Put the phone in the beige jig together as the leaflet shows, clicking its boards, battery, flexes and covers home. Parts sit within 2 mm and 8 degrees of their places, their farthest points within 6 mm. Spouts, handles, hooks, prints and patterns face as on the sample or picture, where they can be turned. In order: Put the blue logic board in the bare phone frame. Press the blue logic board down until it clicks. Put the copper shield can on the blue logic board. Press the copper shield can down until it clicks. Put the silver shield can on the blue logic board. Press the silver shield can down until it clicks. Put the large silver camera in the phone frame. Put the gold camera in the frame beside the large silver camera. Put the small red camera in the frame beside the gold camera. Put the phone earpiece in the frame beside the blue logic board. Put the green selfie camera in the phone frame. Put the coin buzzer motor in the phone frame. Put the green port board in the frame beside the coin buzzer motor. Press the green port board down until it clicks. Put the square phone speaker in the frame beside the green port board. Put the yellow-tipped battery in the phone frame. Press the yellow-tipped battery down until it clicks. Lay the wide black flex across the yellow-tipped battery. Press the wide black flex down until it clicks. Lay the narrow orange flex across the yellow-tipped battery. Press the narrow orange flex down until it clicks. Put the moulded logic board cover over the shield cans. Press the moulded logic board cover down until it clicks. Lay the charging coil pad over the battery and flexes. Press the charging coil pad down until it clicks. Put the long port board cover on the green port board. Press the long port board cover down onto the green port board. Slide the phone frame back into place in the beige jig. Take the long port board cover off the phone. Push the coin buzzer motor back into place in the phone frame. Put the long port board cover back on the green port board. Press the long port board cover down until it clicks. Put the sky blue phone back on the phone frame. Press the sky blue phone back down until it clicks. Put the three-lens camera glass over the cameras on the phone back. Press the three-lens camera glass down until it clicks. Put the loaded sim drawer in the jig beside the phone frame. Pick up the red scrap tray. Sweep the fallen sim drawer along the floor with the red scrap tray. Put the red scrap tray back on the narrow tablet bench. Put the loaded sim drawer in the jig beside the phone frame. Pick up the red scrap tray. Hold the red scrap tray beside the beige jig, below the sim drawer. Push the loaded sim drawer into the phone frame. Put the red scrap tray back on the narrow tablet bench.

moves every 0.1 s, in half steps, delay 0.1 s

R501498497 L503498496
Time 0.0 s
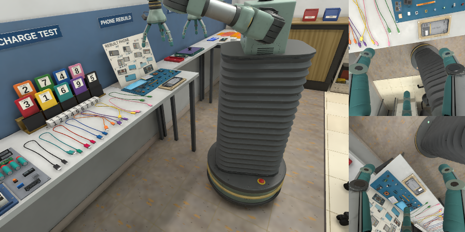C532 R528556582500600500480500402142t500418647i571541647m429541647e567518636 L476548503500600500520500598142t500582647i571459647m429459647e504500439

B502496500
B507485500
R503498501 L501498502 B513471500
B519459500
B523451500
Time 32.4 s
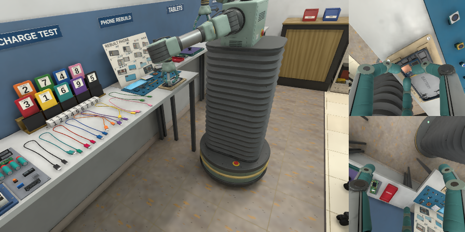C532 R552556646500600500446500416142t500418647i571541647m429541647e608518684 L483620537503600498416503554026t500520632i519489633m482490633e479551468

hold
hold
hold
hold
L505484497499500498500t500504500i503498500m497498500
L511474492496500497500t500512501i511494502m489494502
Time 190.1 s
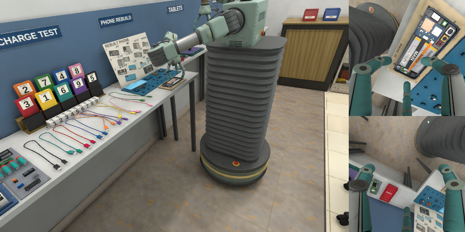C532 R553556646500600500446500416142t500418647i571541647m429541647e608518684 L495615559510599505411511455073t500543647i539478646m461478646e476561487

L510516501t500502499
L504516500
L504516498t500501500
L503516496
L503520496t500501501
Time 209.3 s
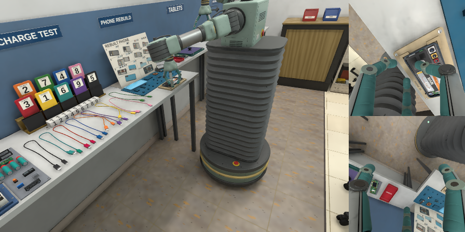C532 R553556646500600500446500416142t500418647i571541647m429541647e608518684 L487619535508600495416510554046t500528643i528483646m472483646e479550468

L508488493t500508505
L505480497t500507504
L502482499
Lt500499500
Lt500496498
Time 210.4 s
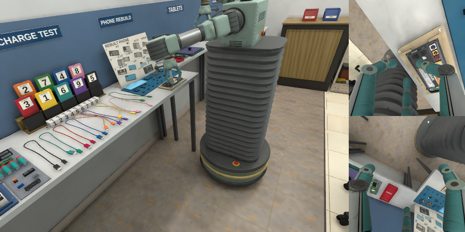C532 R552556646500600500446500416142t500418647i571541647m429541647e608518684 L488615534512599492417514554049t500532646i528483646m472483646e478548469

L462488576503500505500t500501501i501500501m499500501
L452492595503500505500
L447494607505502504500t500501501
L444494610506502506500
L442494611504502507500
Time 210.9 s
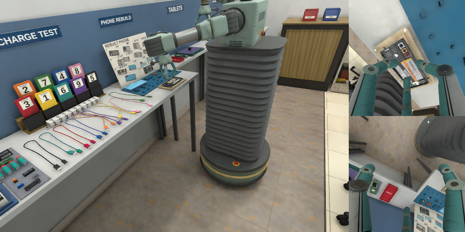C532 R552556646500600500446500416142t500418647i571541647m429541647e608518684 L479613552509599494417511554046t500531647i527485647m473485647e473548485

L442498610504500507500
L442504610504500507500
L443508609507500508500
L445510608507502508500
L448508601504502507500
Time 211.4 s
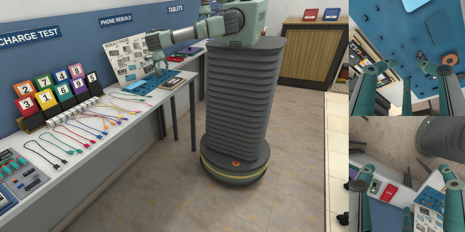C532 R553556646500600500446500416142t500418647i571541647m429541647e608518684 L466613576505600496417506555046t500531647i527485647m473485647e472548510

L453506589504502507500
L464504568
L475502546505500504500
L487500523
L495498507
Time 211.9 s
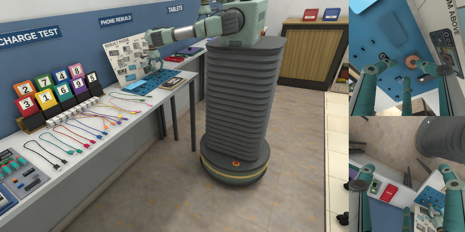C532 R553556646500600500446500416142t500418647i571541647m429541647e608518684 L454615598501600499417501556046t500531647i527485647m473485647e476548531

hold
L501498497
hold
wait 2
L501510497500498500500
L501520497
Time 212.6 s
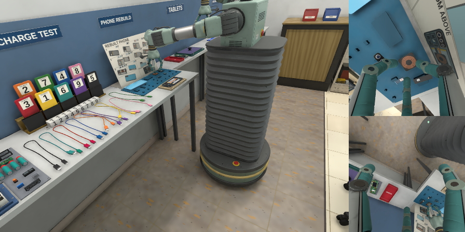C532 R553556646500600500446500416142t500418647i571541647m429541647e608518684 L453616599500600500417500556046t500531647i527485647m473485647e476548533

L501524497500496500500
L501520497
hold
hold
hold
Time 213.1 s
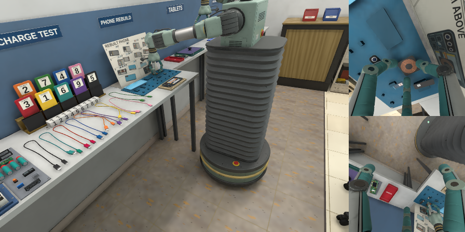C532 R553556646500600500446500416142t500418647i571541647m429541647e608518684 L453620600500600500416500554046t500531647i527485647m473485647e477551533

hold
hold
L502498495
hold
hold
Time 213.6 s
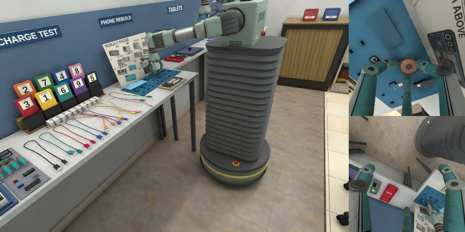C532 R553556646500600500446500416142t500418647i571541647m429541647e608518684 L453620600500600500416500554046t500531647i527485647m473485647e477551533

hold
L501496497t500495500i495502500m504502500
Lt500494500m505502500
Lt500494500i495503500m505503500
Lt500495500i495503500m505503500
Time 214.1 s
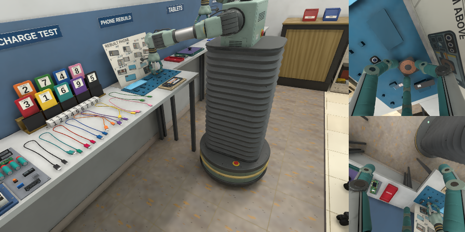C532 R553556646500600500446500416142t500418647i571541647m429541647e608518684 L453620599500600500416500554042t500528647i525486647m474486647e477551533

Lt500497499i496502499m504502499
hold
Lm503501498
hold
hold
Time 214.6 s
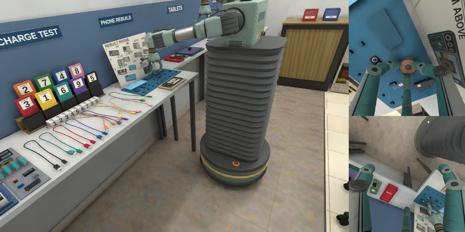C532 R553556646500600500446500416142t500418647i571541647m429541647e608518684 L453620599500600500416500554033t500523647i522488647m478488647e477551533

hold
L503496496
L503492496
L501486497
L501480497
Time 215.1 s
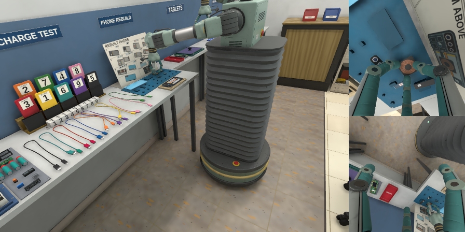C532 R553556646500600500446500416142t500418647i571541647m429541647e608518684 L453620599500600500416500554033t500523647i522488647m478488646e477551533

L501476497
L503476496
L503482496
hold
hold
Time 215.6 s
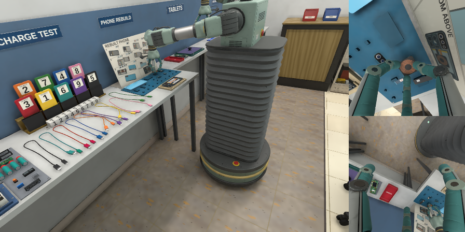C532 R553556646500600500446500416142t500418647i571541647m429541647e608518684 L453616599500600500416500554033t500523647i522488647m478488646e476548532

hold
L512496484
L524494469
L537492448
L549490432
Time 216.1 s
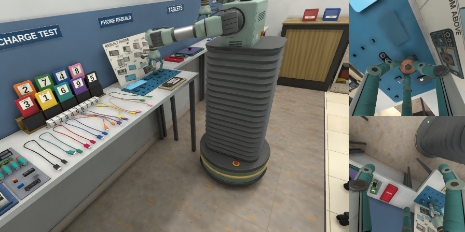C532 R553556646500600500446500416142t500418647i571541647m429541647e608518684 L456615596500600500416500554033t500523647i522488647m478488646e475548529

L562488418
L569488410500502500500
L573492405
L574498402
L574506402499502498500e504520416
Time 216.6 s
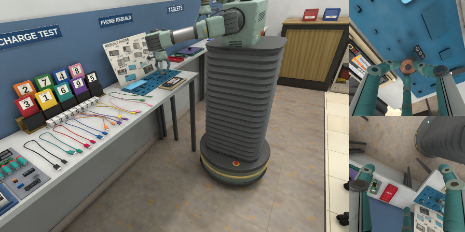C532 R553556646500600500446500416142t500418647i571541647m429541647e608518684 L471613576499600501416499555033t500523647i522488647m478488646e471548508

L573508405e508520418
L567510413
L557508425
L545508441
L532504459
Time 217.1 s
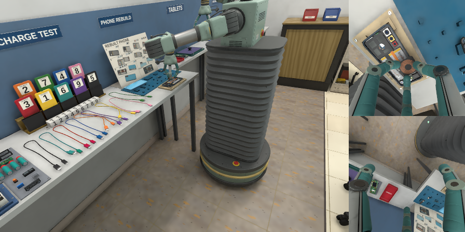C532 R553556646500600500446500416142t500418647i571541647m429541647e608518684 L486616556499600501417499555033t500523647i522488647m478488646e473551489

L519502476
hold
hold
hold
hold
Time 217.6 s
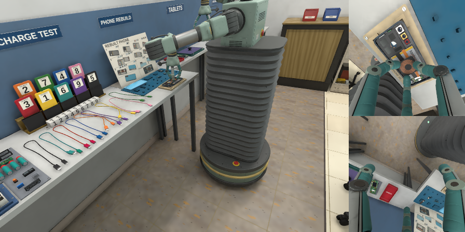C532 R552556646500600500446500416142t500418647i571541647m429541647e608518684 L489616552500600500417500555033t500523647i522488647m478488646e474552484

hold
hold
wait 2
L503498501
hold
hold
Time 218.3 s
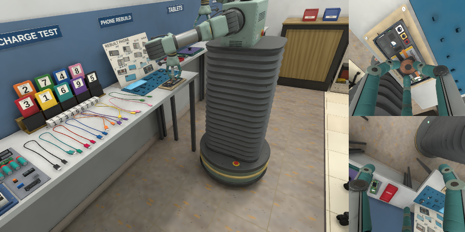C532 R552556646500600500446500416142t500418647i571541647m429541647e608518684 L489616553500600500417500556033t500523647i522488647m478488646e474552484

hold
L503504501
L501510502
L501512502
L501508502
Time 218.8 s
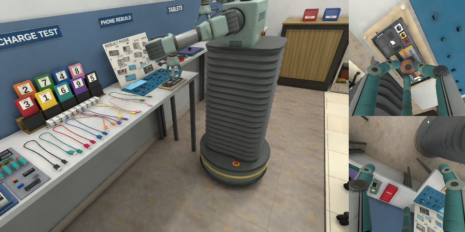C532 R553556646500600500446500416142t500418647i571541647m429541647e608518684 L489617553500600500417500556033t500523647i522488647m478488646e474552485

L503504501500498500500
L502500499
hold
hold
Li498501499m502501500
Lt500503500i501499499m499499500
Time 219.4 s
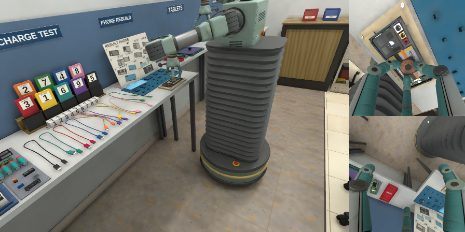C532 R553556646500600500446500416142t500418647i571541647m429541647e608518684 L489619553500600500416500555033t500523647i522488647m478488646e474553485

Lt500506500i504497500m496497500
Lt500507500i505497500m495497500
Li505497500m496497500
L502498499i504497500
Li501499500
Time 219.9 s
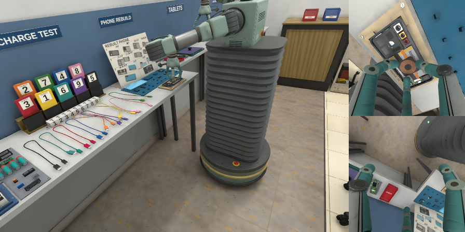C532 R552556646500600500446500416142t500418647i571541647m429541647e608518684 L489619553500600500416500555044t500530646i526485646m474485646e474553485

hold
L502496499
L502490499
L502486499
L502482499
L502484499
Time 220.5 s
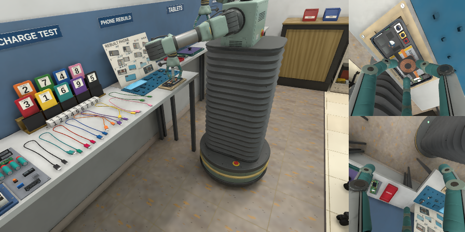C532 R552556646500600500446500416142t500418647i571541647m429541647e608518684 L489618553500600500416500555046t500530646i527484646m473484646e474553485

hold
hold
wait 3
L512498489496500493500
L524500482490500485500
L529500477488500482500
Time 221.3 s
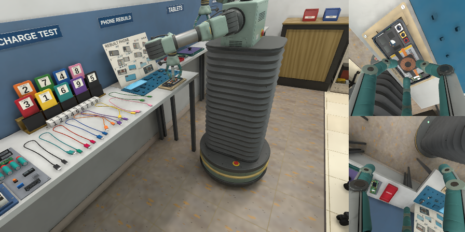C532 R552556646500600500446500416142t500418647i571541647m429541647e608518684 L490616553501600499416501555046t500530646i527484646m473484646e474552485

L526502481490500485500
L517508489494500489500
L508512493
L504516498
L504518495
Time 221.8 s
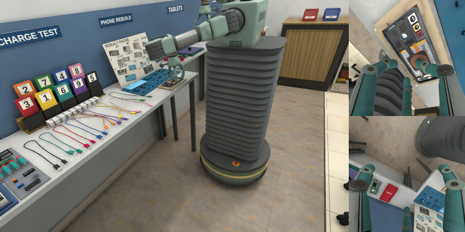C532 R553556646500600500446500416142t500418647i571541647m429541647e608518684 L494617549512599493417514554046t500530646i527484646m473484646e474553485

L506524494t500502501
L508526493t500504502
L508526493t500505503
L510522492
L510510492t500507504
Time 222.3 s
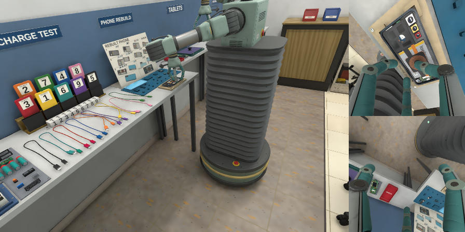C532 R553556646500600500446500416142t500418647i571541647m429541647e608518684 L494619550509599494417511554043t500527644i527484646m473484646e474554485

L508498493t500508505
L506488494t500508504
L503482496t500507503
L501484497
L502488499t500499499
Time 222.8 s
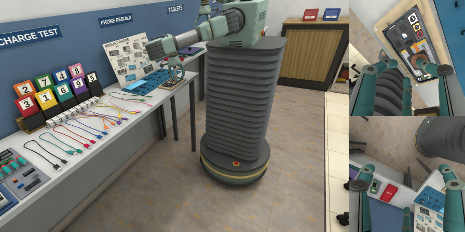C532 R552556646500600500446500416142t500418647i571541647m429541647e608518684 L495617549511599493417513554047t500533648i527484646m473484646e474553485

Lt500496498
Lt500496498
hold
Lt500503500i504498500m496498500
L502490499t500512500i511494500m489494500
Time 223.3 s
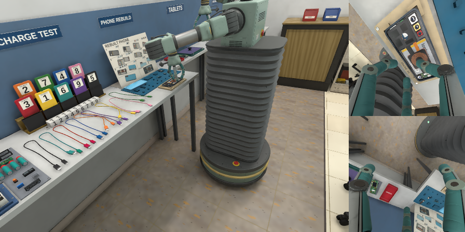C532 R553556646500600500446500416142t500418647i571541647m429541647e608518684 L495616549512599493417514554047t500532647i527484646m473484646e474552485

L502482499t500520500i518490500m482490500
L502476499t500525500i522487500m478487500
L501476497t500527500i524486500m476486500
Lt500527500i524486500m476486500
Lt500520500i520488499m479488499
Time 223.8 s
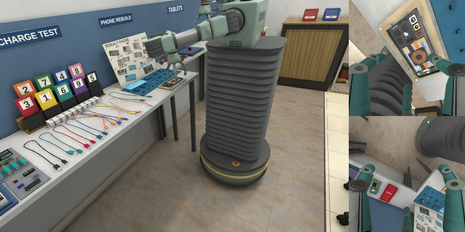C532 R553556646500600500446500416142t500418647i571541647m429541647e608518684 L495612549512599493417514554110t500564647i554469647m446469647e473550485

Lt500513499m487493499
L502498499
Li502499500
Lt500501500
hold
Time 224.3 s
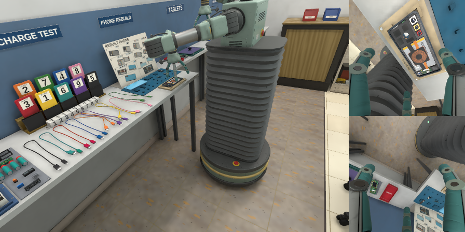C532 R552556646500600500446500416142t500418647i571541647m429541647e608518684 L495612549512599493417514554142t500581647i571459646m429459646e473549485

hold
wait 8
B505500500
B513500500
B520500500
B520500500
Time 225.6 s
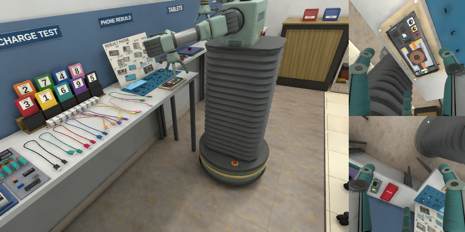C532 R551556647500600500446500416142t500418647i571541647m429541647e606518685 L492611551512599493417514554142t500582647i571459646m429459646e471550486

hold
hold
hold
hold
hold
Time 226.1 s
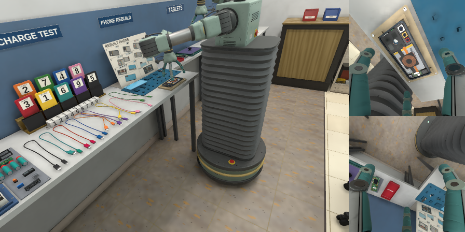C532 R547556650500600500446500416142t500418647i571541647m429541647e602518688 L489611553512599493417514554142t500582647i571459646m429459646e467549489

hold
hold
hold
hold
hold
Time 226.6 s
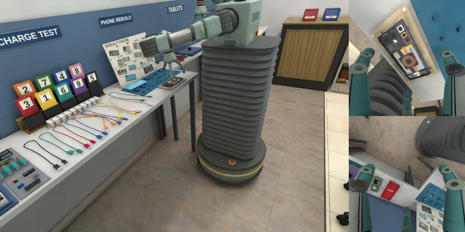C532 R546556650500600500446500416142t500418647i571541647m429541647e602518687 L488612554512599492417514554142t500582647i571459646m429459646e467550489

hold
hold
L494498515499492503500t500491500i492504500m508504500
L487496530498480505500t500488500i489506500m511506500
L477494554498468508500t500489500i490506500m510506500
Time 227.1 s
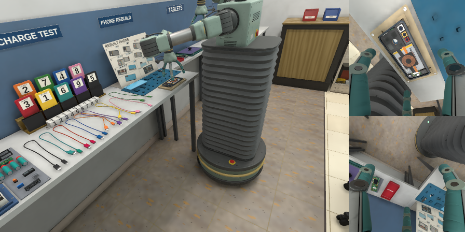C532 R546556650500600500446500416142t500418647i571541647m429541647e602518687 L488612555511599493416513552138t500577647i567461647m434462647e467550489

L470494569497458511500t500492500i491506500m510506500
L463494586496446514500t500494500i490506500m510506500
L458494598495440516500t500495500i490506500m510506500
L455494605493436516500t500495500i490506500m510506500
L453496606490436515500t500493500i490506500m510506500
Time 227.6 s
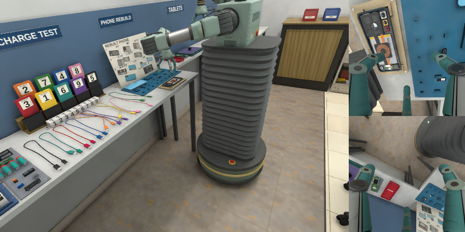C532 R546556650500600500446500416142t500418647i571541647m429541647e602518687 L479611573505600492401506515105t500564647i551471647m449471647e466551506

L453500606487436514500t500492500i490506500m510506500
L452504604487436514500t500491500i496502500m504502500
L455506600486438512500t500491500i496502500m504502500
L454508596488440511500t500491500i497502500
L459508584489448508500t500497500i499500500m501500500
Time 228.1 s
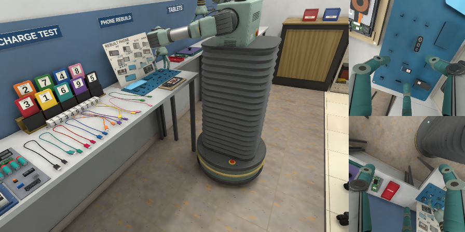C532 R546556650500600500446500416142t500418647i571541647m429541647e602518687 L469612596501599483405496468083t500553647i542476647m459476647e470549535

L464506572489454506500t500501499i495503499m505503499
L470504558491462505500t500498500i499501500m501501500
L477502545493470504500t500497500i497502500m503502500
L484502529496480502500t500496500i498501500
L493498513t500499500i500499500m500499500
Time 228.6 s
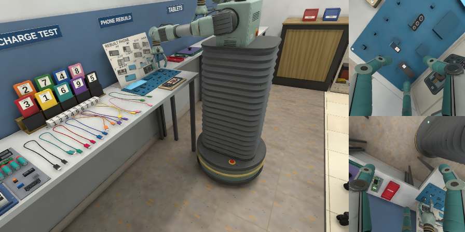C532 R546556650500600500446500416142t500418647i571541647m429541647e602518687 L461614613505597475423488437074t500548647i538478647m462478646e484548562

Lt500498500i502499500m498499500
L502496495501500502500m498499500
Lt500499500
hold
hold
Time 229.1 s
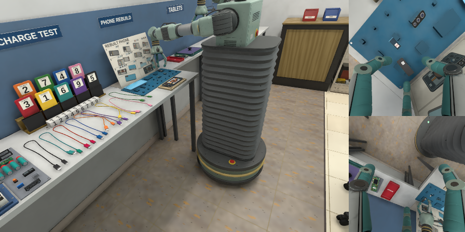C532 R546556650500600500446500416142t500418647i571541647m429541647e602518687 L459614615506597475426487434074t500545647i539478647m461478647e488547567

hold
hold
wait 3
L503498494
L504498491
hold
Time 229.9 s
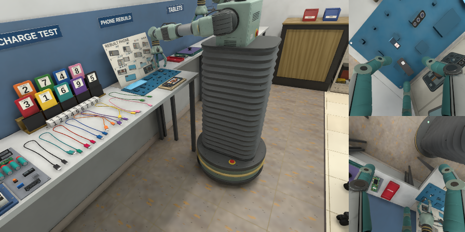C532 R546556650500600500446500416142t500418647i571541647m429541647e602518687 L459614615505597475426487434074t500545647i539478647m461478647e488547567

L502496492
hold
hold
hold
L504508495
L504520495
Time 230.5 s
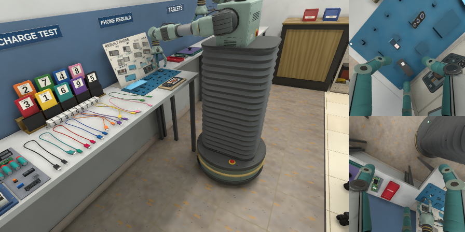C532 R546556650500600500446500416142t500418647i571541647m429541647e602518687 L459614614506597475426487434074t500545647i539478647m461478647e487547566

L504528495
L504524495
L504514495
L503504494
L503498489
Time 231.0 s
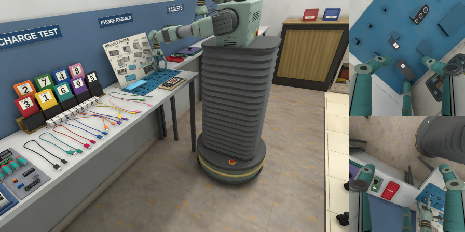C532 R546556650500600500446500416142t500418647i571541647m429541647e602518687 L460619615506597475426487434073t500545647i539478647m462478646e489550567

L505498484
L505498479
L505498479
L505498484
L504496491
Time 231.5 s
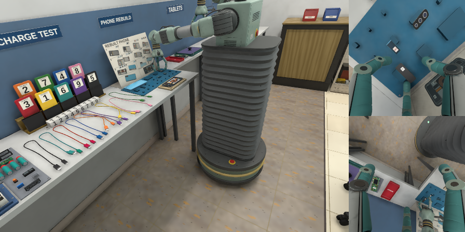C532 R546556650500600500446500416142t500418647i571541647m429541647e602518687 L460619612505597475426487434074t500545647i539478647m461478646e485551563

L504484498
L501472502
L501462502
L503464496
L502476495
